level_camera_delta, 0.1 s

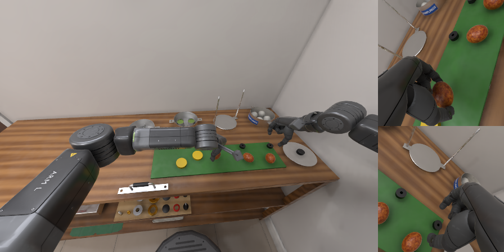R 375 408 366, 0 100 0, -19 0 98, 32, tips 15 14 124, 15 79 126, 7 44 74, -10 40 66, -21 39 60. L 125 479 329, 0 100 0, -60 0 -80, 28, tips 15 -16 124, 15 -75 125, 6 -44 67, -10 -41 60, -22 -41 54. Base. Head -6 39. Camera 540, 0 68 73, 100 0 0

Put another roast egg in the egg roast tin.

R499500500500500500501t500500500i500499500m500500500r500500500l500500500 L449494525500500500485t500494499i500506499r500500500l500500500 B500500500 E500500
